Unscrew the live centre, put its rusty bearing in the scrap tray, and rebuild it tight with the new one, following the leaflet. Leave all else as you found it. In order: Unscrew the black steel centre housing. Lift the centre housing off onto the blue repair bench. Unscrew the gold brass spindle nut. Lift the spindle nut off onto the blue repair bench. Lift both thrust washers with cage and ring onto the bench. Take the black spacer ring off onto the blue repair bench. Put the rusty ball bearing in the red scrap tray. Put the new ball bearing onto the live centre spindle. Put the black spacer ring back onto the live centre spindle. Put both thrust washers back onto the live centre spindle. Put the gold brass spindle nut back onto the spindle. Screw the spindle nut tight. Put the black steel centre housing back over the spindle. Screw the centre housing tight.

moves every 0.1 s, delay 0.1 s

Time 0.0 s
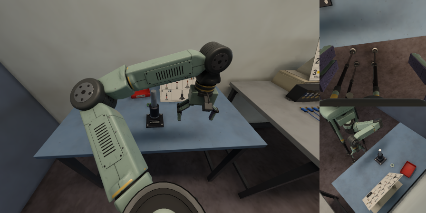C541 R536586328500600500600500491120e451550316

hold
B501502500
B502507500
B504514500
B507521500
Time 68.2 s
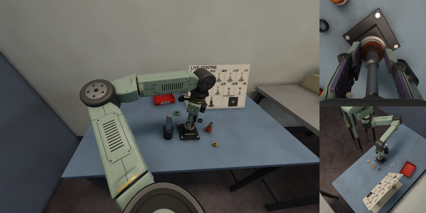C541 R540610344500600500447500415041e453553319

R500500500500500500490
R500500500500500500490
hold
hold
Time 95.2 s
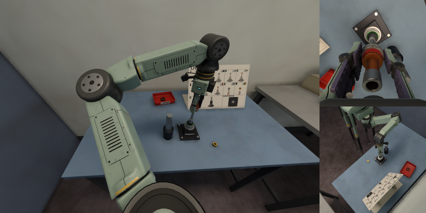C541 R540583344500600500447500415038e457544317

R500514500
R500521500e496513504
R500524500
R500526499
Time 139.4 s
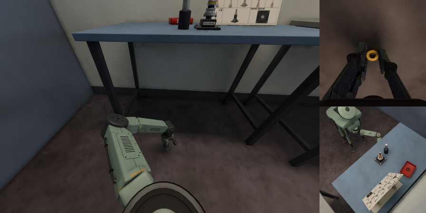C541 R514704361500600500562500579019e450592322

R510449488499464500500
R513451485499464500500
R514451483499464500500
R515451481499464500500
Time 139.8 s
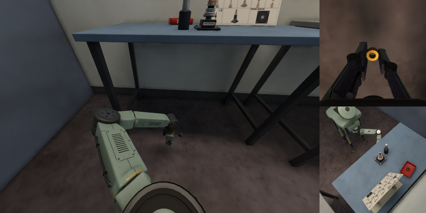C541 R518683357500600500516500599019e446582319

R515451482499464500500
R515452482500464500500
R515450482500463500500
R515450482499463500500
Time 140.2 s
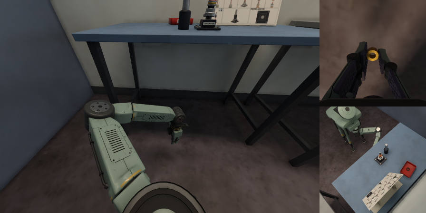C541 R524662349500600501463500593019e445570318

R515450482499463500500
R515451482499464500500
R515450482499464500500e507471495
R516450482499463500500e505483497
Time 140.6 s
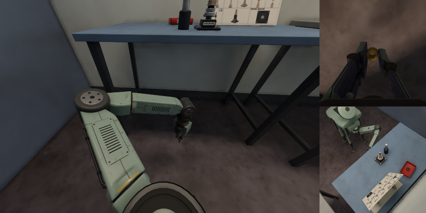C541 R530641341500600501421500561019e446557316

R515451481499463500500e504494500
R515452482499464500500e505497503
R515450482499464500500e508496505
R516450482499463500500e512487503
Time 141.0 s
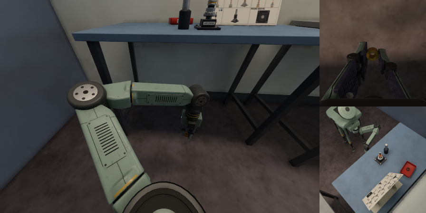C541 R536620333500600501401500512019e448552315

R516451482499463500500e514485503
R516450482499463500500e516487505
R515451483499464500500e516483503
R515451483500465500500e518480501
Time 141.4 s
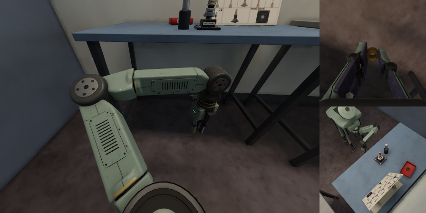C541 R542598326500600500409500458019e453546316

R514453483500466500500e518479499
R511464487499474500500
R508475491499482500500
R504489496499491500500
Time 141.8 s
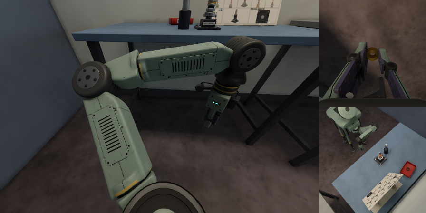C541 R548579319500600500438500422019e459537315

hold
hold
R500500500
hold
